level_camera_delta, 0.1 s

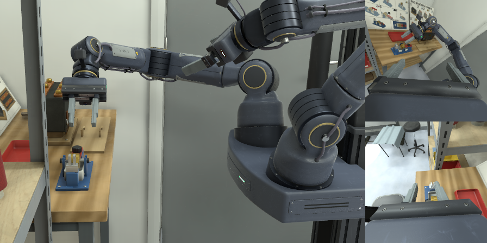R -235 390 1198, 7 64 -76, -100 0 -10, 44. L 51 197 1098, -60 45 66, 53 -40 75, 110. Base. Camera 551, 1 30 95, 100 -3 0

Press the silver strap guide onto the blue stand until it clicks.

R512478506500500500500 L500500500500500500500 B500500500
